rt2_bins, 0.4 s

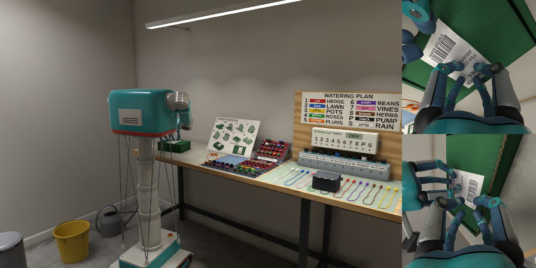R 401 94 957, 70 -8 -71, -53 61 -59, 26, tips 0 -20 123, 19 0 123, 0 20 123, -19 0 123. L 490 73 935, 1 -1 -100, 9 100 -1, 27, tips 0 20 123, 20 0 123, 0 -20 123, -20 0 123. Base. Camera -1503 -1261 1454, 86 47 -20, 48 -88 -2

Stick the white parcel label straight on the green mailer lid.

0 103 107 146 128 128 128 202 128 128 128 128 128 128 128 128 128 128 128 128 128 128 128 128 128 128 192 128 128 128 128 128 128 128 128 128 128 128 128 128 128 128
